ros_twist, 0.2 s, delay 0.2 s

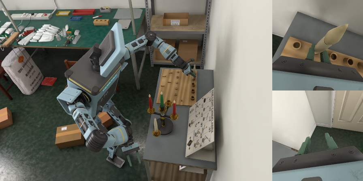R 488 -316 61, 61 -58 -54, -69 -72 -1, 50. L 558 601 68, 59 27 -76, 42 -91 0, 18. Base. Camera 950 -772 1445, -41 54 -73, 86 49 -12

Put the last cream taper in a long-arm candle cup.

right_twist: {linear: {x: 0.000, y: 0.000, z: 0.000}, angular: {x: 0.00, y: 0.00, z: 0.00}}
right_gripper: {position: 0.050}
left_twist: {linear: {x: -0.002, y: -0.032, z: 0.044}, angular: {x: 0.00, y: 0.00, z: 0.00}}
left_gripper: {position: 0.013}
cmd_vel: {linear: {x: 0.000, y: 0.000}, angular: {z: 0.00}}
